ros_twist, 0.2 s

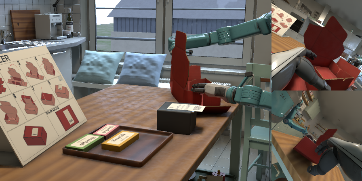R 522 -264 945, 0 55 -83, 7 83 55, 53, tips 15 13 124, 21 80 125, 4 80 125. L 479 92 920, 3 -97 -24, -99 1 -15, 96, tips 15 12 123, 22 -105 124, 4 -106 125. Base. Camera 873 1628 1253, -6 -98 -21, -100 7 0

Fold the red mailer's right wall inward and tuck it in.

right_twist: {linear: {x: 0.000, y: 0.007, z: -0.024}, angular: {x: 0.04, y: -0.01, z: 0.00}}
right_gripper: {position: 0.053}
right_thumb: {thumb_x: 0.000, thumb_y: 0.000, thumb_z: 0.000}
right_index: {index_x: 0.000, index_y: 0.000, index_z: 0.000}
right_middle: {middle_x: 0.000, middle_y: 0.000, middle_z: 0.000}
left_twist: {linear: {x: 0.000, y: 0.000, z: 0.000}, angular: {x: 0.00, y: 0.00, z: 0.00}}
left_gripper: {position: 0.087}
left_thumb: {thumb_x: 0.005, thumb_y: -0.009, thumb_z: 0.001}
left_index: {index_x: 0.000, index_y: 0.000, index_z: 0.000}
left_middle: {middle_x: 0.000, middle_y: 0.000, middle_z: 0.000}
cmd_vel: {linear: {x: 0.000, y: 0.000}, angular: {z: 0.00}}
